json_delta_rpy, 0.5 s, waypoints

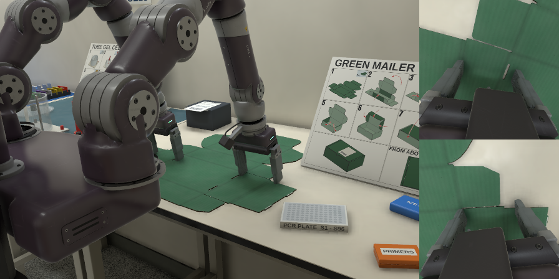R 490 -161 18, 20 1 -98, 3 -100 0, 90. L 478 152 17, 19 1 -98, 3 -100 0, 90. Base. Camera -353 -722 448, 72 61 -32, 63 -77 -6

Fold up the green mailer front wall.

{"right": {"position": {"x": 1.2, "y": 16.1, "z": 26.3}, "rotation": {"roll": 0.0, "pitch": -0.3, "yaw": 0.0}, "grip": 0.96}, "left": {"position": {"x": -12.3, "y": -10.3, "z": 25.0}, "rotation": {"roll": 1.1, "pitch": 0.8, "yaw": -9.7}}, "base": {"forward": 0.1, "left": 0.0, "turn_left": 0.0}}
